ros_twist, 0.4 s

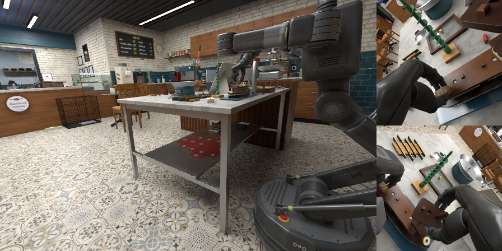R 460 -232 1012, 0 0 -100, 94 34 0, 45, tips 15 15 124, 24 75 125, 6 76 125, -10 42 56, -22 42 51. L 449 -77 910, 0 1 -100, -100 -1 0, 12, tips 15 -31 124, 24 -58 126, 6 -58 125, -10 -43 55, -22 -41 51. Base. Camera 25 976 934, 61 -75 -27, -78 -62 -4

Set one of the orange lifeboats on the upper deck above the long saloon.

right_twist: {linear: {x: 0.000, y: 0.000, z: 0.000}, angular: {x: 0.00, y: 0.00, z: 0.00}}
right_gripper: {position: 0.031}
right_thumb: {thumb_x: 0.000, thumb_y: 0.000, thumb_z: 0.000}
right_index: {index_x: 0.000, index_y: 0.000, index_z: 0.000}
right_middle: {middle_x: 0.000, middle_y: 0.000, middle_z: 0.000}
right_ring: {ring_x: 0.000, ring_y: 0.000, ring_z: 0.000}
right_little: {little_x: 0.000, little_y: 0.000, little_z: 0.000}
left_twist: {linear: {x: -0.004, y: 0.003, z: -0.019}, angular: {x: -0.01, y: -0.06, z: 0.04}}
left_gripper: {position: 0.000}
left_thumb: {thumb_x: 0.000, thumb_y: 0.000, thumb_z: 0.000}
left_index: {index_x: 0.000, index_y: 0.000, index_z: 0.000}
left_middle: {middle_x: 0.000, middle_y: 0.000, middle_z: 0.000}
left_ring: {ring_x: 0.000, ring_y: 0.000, ring_z: 0.000}
left_little: {little_x: 0.000, little_y: 0.000, little_z: 0.000}
cmd_vel: {linear: {x: 0.000, y: 0.000}, angular: {z: 0.000}}
